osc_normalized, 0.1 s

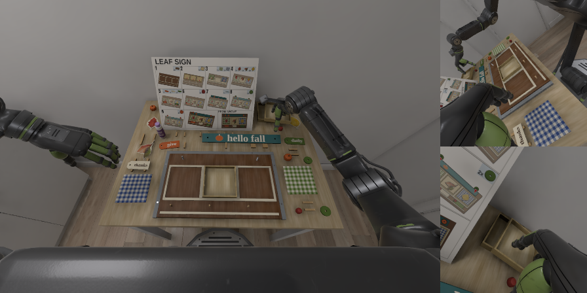R 597 -240 876, 1 0 -100, 99 -16 1, 96, tips 15 -11 123, 23 100 126, 7 105 125, -10 40 69, -21 38 62. L 317 362 990, 0 0 -100, 1 100 0, 96, tips 15 12 123, 21 -106 124, 4 -106 125, -13 -107 122, -28 -104 102. Base. Head 0 56. Camera 94 1 1408, 56 0 -83, 0 -100 0

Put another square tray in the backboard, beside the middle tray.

[0.034, -0.029, 0.005, -0.002, 0.001, -0.014, -0.57, 0.000, 0.033, 0.002, 0.000, 0.000, 0.000, 0.000, -0.010, 0.000, 0.000, 0.000, 0.000, 0.000, 0.000, 0.000, 0.000, 0.000, 0.000, 0.000, 0.000, 0.000, -1.00, 0.000, 0.000, 0.000, 0.000, 0.000, 0.000, 0.000, 0.000, 0.000, 0.000, 0.000, 0.000, 0.000, 0.000, 0.000, 0.000, 0.000, 0.000, 0.000, 0.000]
